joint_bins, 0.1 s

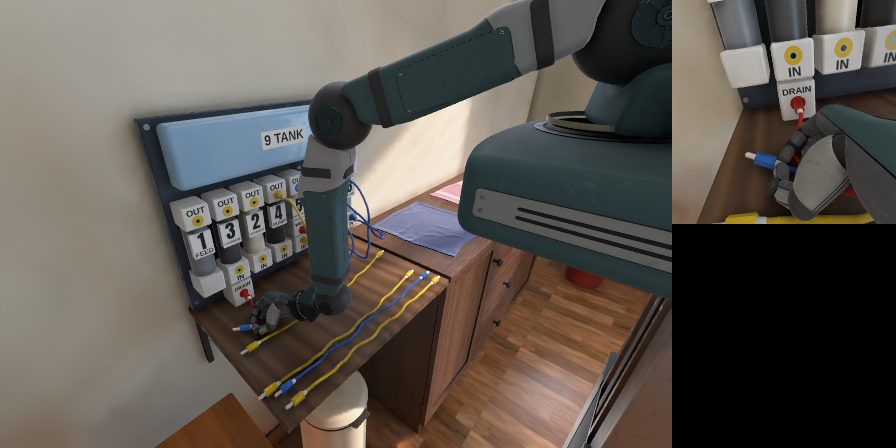R joints -22 101 81 -60 62, 554 241 1, 29 69 -66, 92 -39 0, 0, tips 18 36 106, 19 55 107, 7 45 63. Torso joints 920. Camera 13 476 550, 64 -62 -45, -70 -71 -2

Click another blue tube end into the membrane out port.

128 128 128 128 128 0 128 124 129 127 133 129 128 128 132 128
